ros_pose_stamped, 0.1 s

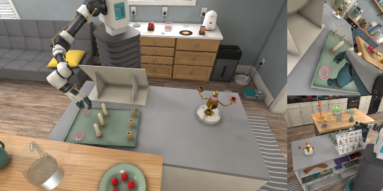R 414 -531 79, 0 0 -100, 83 56 0, 62, tips 15 9 125, 24 85 126, 6 86 125, -10 40 66, -21 39 60. Base. Camera 1206 -649 798, -60 43 -68, 61 79 -3
pose: {position: {x: 0.4138, y: -0.5308, z: 0.0790}, orientation: {x: 0.470, y: 0.883, z: -0.001, w: 0.002}}
gripper: {position: 0.0619}
thumb: {thumb_x: 0.0151, thumb_y: 0.0085, thumb_z: 0.1246}
index: {index_x: 0.0237, index_y: 0.0853, index_z: 0.1257}
middle: {middle_x: 0.0064, middle_y: 0.0856, middle_z: 0.1251}
ring: {ring_x: -0.0098, ring_y: 0.0399, ring_z: 0.0664}
little: {little_x: -0.0215, little_y: 0.0391, little_z: 0.0601}
base: {forward: 0.0000, left: 0.0000, turn_left: 0.000}

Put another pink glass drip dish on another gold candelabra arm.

pose: {position: {x: 0.4033, y: -0.5263, z: 0.0533}, orientation: {x: 0.457, y: 0.890, z: 0.000, w: 0.001}}
thumb: {thumb_x: 0.0152, thumb_y: 0.0082, thumb_z: 0.1246}
index: {index_x: 0.0237, index_y: 0.0855, index_z: 0.1257}
middle: {middle_x: 0.0063, middle_y: 0.0858, middle_z: 0.1251}
ring: {ring_x: -0.0098, ring_y: 0.0399, ring_z: 0.0665}
little: {little_x: -0.0213, little_y: 0.0391, little_z: 0.0602}
base: {forward: 0.0000, left: 0.0001, turn_left: 0.000}
